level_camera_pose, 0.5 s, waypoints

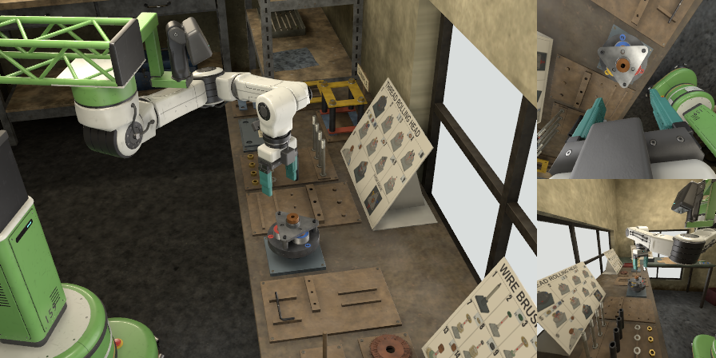R -20 937 1296, 0 100 0, -70 0 -71, 80. Base. Camera 1962, -3 58 81, 100 5 0
R495734574500600500430500429080 B500500500

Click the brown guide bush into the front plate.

done
